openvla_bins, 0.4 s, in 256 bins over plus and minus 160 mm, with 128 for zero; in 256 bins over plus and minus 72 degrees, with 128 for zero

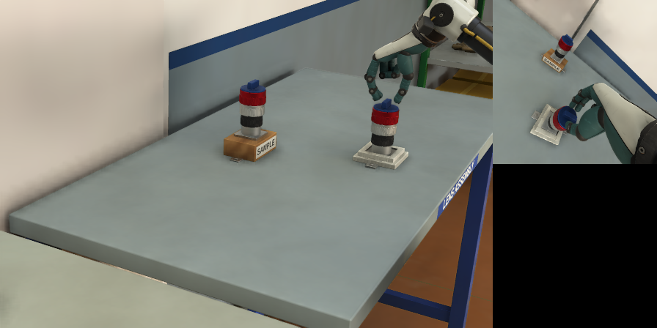R 290 -142 1592, -4 93 37, -87 -22 45, 27, tips 15 26 124, 24 68 125, 6 68 125, -10 41 64, -22 40 58. Base. Camera 575, 4 -93 -36

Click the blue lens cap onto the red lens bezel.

139 96 92 128 128 128 162 128 115 128 128 142 128 128 142 128 128 128 128 128 128 128 128 128 128
